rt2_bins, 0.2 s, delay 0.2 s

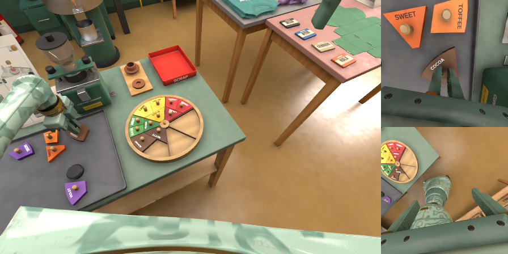R 361 -197 1285, 0 0 -100, 0 -100 0, 110. L 432 457 832, 1 -1 -100, 98 20 1, 13. Base. Camera 122 5 1396, 53 4 -85, 8 -100 0

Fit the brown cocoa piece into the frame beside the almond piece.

0 128 128 128 128 128 128 0 128 128 140 128 128 128 255 128 128 128
